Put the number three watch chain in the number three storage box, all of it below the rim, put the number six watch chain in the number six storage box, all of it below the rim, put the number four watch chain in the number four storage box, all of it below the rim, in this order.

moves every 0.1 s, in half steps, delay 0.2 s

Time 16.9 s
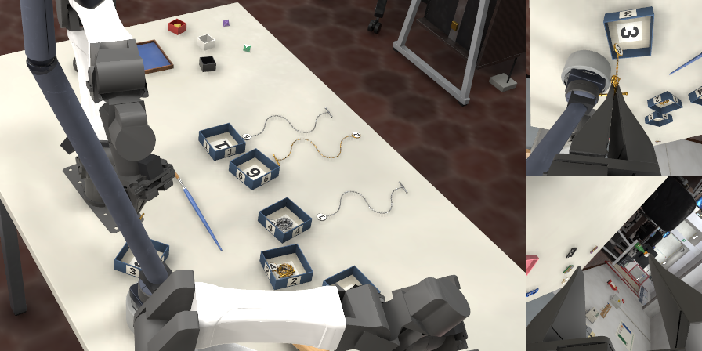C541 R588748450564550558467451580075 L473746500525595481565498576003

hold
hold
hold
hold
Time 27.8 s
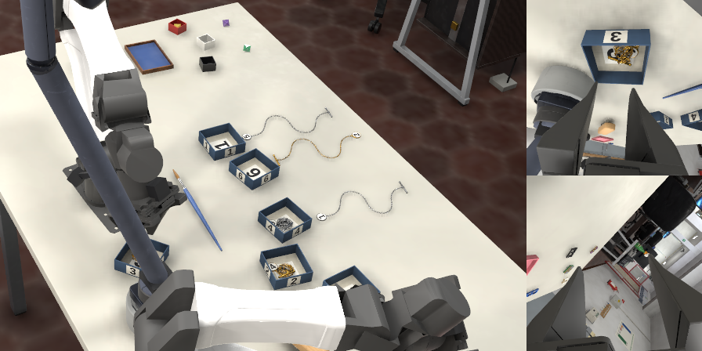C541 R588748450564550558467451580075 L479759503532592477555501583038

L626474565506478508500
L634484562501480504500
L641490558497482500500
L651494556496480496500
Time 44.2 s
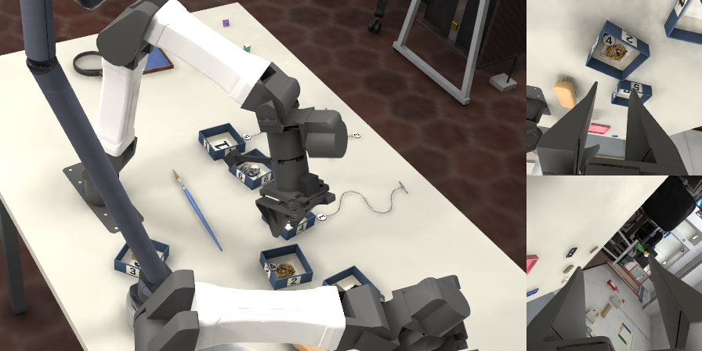C541 R588748450564550558467451580075 L535760503521594472574504567038

L520570485
L518558490
L515552493
L510546496
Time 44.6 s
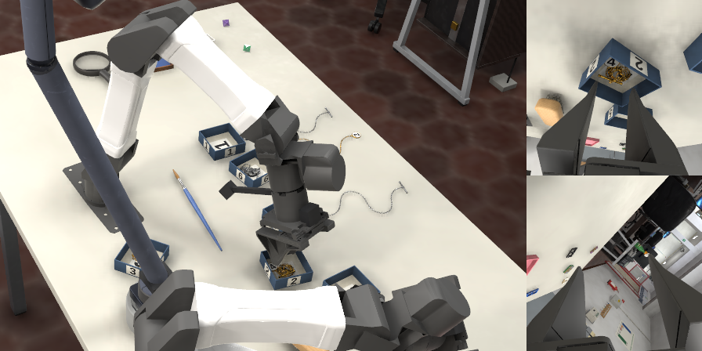C541 R588748450564550558467451580075 L536771501523594474568504573038

L507542496
L503536497
L501528499501498499500
L501526499501498499462
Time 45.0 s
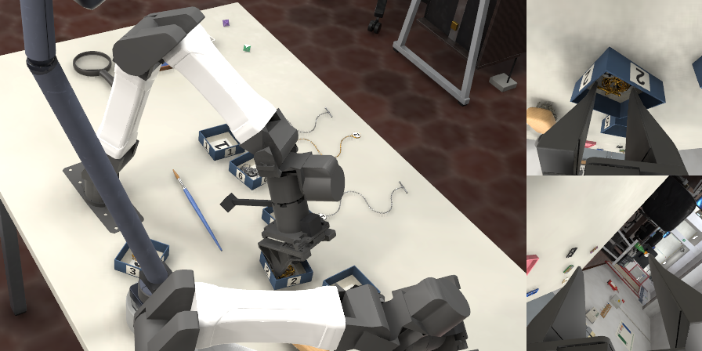C541 R588748450564550558467451580075 L537776501525593473567503574038

hold
hold
hold
L490520504
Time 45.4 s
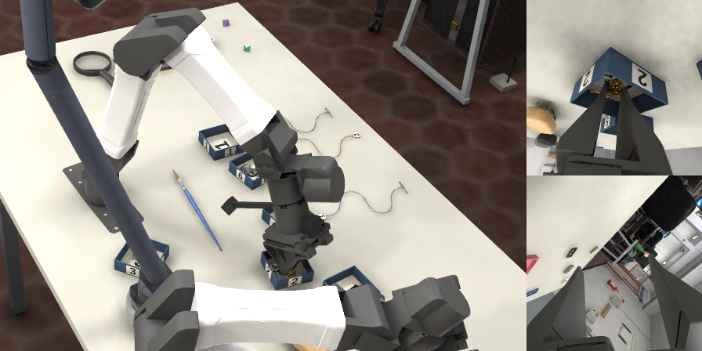C541 R588748450564550558467451580075 L538776500527592472567503574004

L489498506506498506500
L487472504
L485438505
L482408505
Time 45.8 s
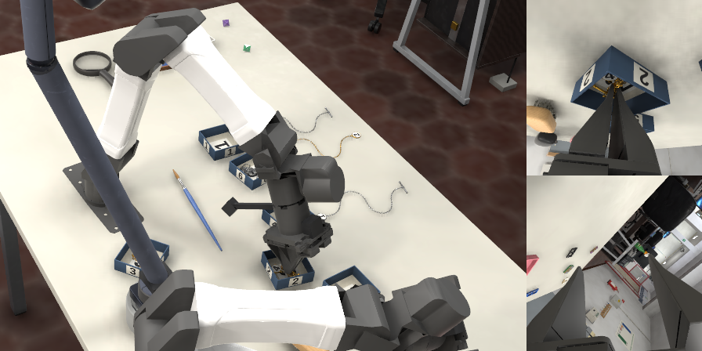C541 R588748450564550558467451580075 L538776500528592472567502574003

L487380502503500503500
L490362499
L490358499
L484368502
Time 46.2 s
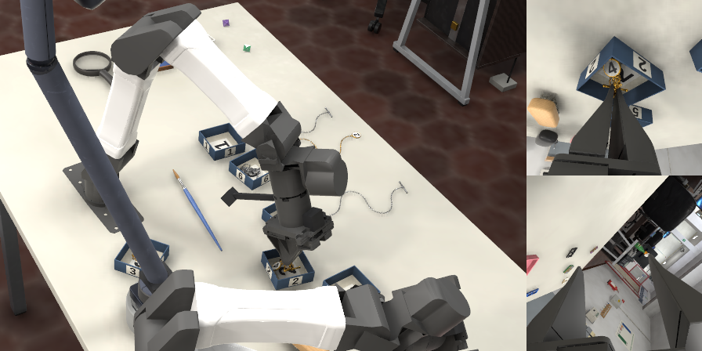C541 R588748450564550558467451580075 L538767500525593474567503574003

L475398503503500508500
L469428506506500511500
L468456505
L470476505
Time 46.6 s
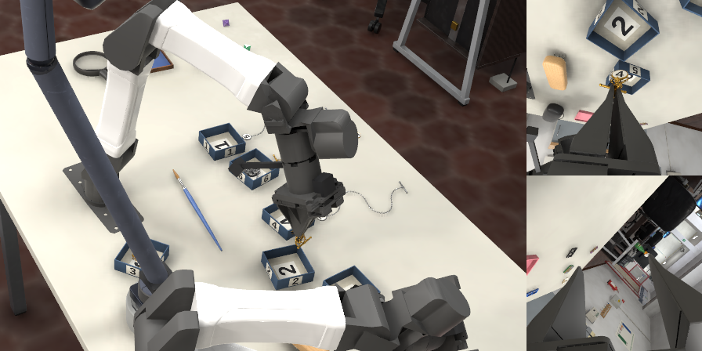C541 R588748450564550558467451580075 L540749500528592473567501574003

L477486503503498508500
hold
L494488500
hold
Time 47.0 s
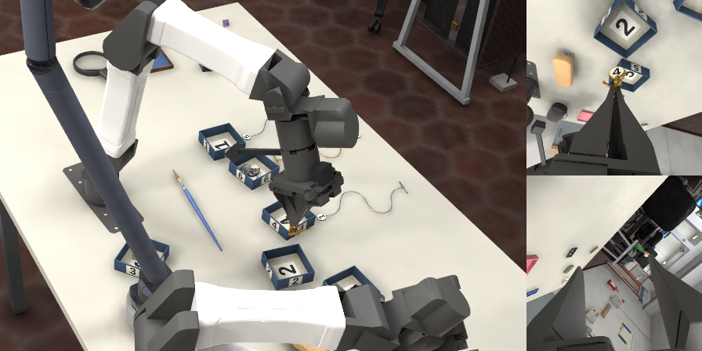C541 R588748450564550558467451580075 L536746501523594475567503574003

hold
hold
hold
hold
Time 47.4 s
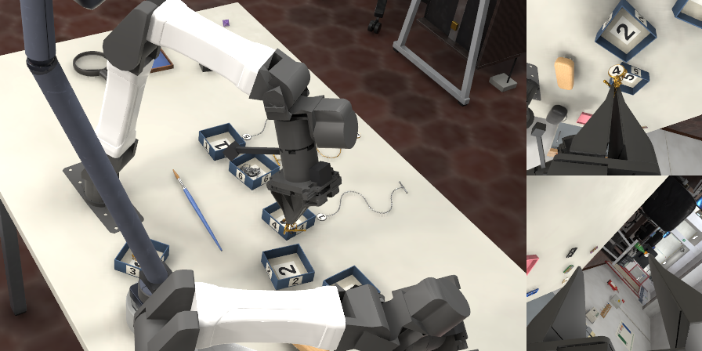C541 R588748450564550558467451580075 L536746501522594475567504574003

hold
hold
hold
hold
